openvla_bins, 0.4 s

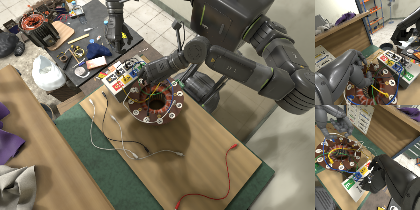R -131 -247 697, 30 41 86, -41 87 -28, 14, tips 17 26 106, 17 67 107, 7 43 74, -10 41 66, -21 39 60. L -30 -119 630, -25 13 96, 90 -33 28, 14, tips 17 -26 106, 18 -68 108, 6 -44 75, -10 -40 66, -21 -39 60. Base. Camera 832, -2 -37 -93

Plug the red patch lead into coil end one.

183 134 127 124 131 130 37 128 128 128 128 128 128 128 128 128 128 128 128 128 128 128 178 175 101 116 143 139 39 128 128 128 128 128 128 128 128 128 128 128 128 128 128 128 128 128 128
